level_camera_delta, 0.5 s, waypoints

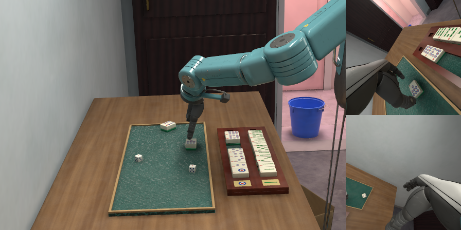R 151 33 1612, 0 100 0, -93 0 36, 96, tips 15 -12 123, 21 106 124, 4 106 125. L 24 560 1397, -21 98 2, -9 0 -100, 37, tips 15 -11 124, 15 -83 126, 6 -43 74. Base. Camera 1424, -2 35 94, 100 5 0

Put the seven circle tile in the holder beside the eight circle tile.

R500500500 L500516500500500500492t500495500i500505500m500500499 B500499500
